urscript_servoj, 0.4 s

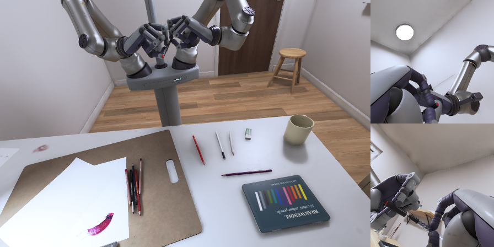R joints -2 31 97 113 56 -140, 587 -6 358, 50 74 -44, 34 30 89, 0, tips 17 41 113, 24 58 113, 5 32 79, -11 28 71. L joints -1 40 75 83 86 -109, 508 3 359, -7 -91 -42, -9 42 -90, 0, tips 17 -41 113, 24 -58 113, 5 -32 79, -11 -28 71. Camera 1182 -85 542, -75 13 -64, 24 97 -9
servoj([-0.0355, 0.5414, 1.6942, 1.9651, 0.9782, -2.4352]) # right
rq_move(255) # right
set_thumb([0.017, 0.041, 0.113]) # right
set_index([0.024, 0.058, 0.113]) # right
set_middle([0.005, 0.032, 0.079]) # right
set_ring([-0.011, 0.028, 0.071]) # right
servoj([-0.0176, 0.6984, 1.3162, 1.4518, 1.4990, -1.8949]) # left
rq_move(255) # left
set_thumb([0.017, -0.041, 0.113]) # left
set_index([0.024, -0.058, 0.113]) # left
set_middle([0.005, -0.032, 0.079]) # left
set_ring([-0.011, -0.028, 0.071]) # left

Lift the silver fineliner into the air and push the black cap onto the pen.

rq_move(254) # right
set_thumb([0.018, 0.048, 0.108]) # right
set_index([0.024, 0.052, 0.110]) # right
servoj([-0.0258, 0.7316, 1.2519, 1.4533, 1.4954, -1.8637]) # left
set_thumb([0.018, -0.048, 0.108]) # left
set_index([0.024, -0.053, 0.111]) # left
